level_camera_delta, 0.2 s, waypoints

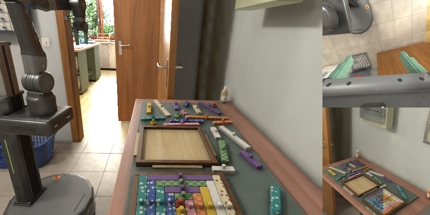R -508 110 1399, 0 100 0, 11 0 99, 110. Base. Camera 427, 1 36 93, 100 -4 0

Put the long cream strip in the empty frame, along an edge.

R501500498500500500500 B520481505
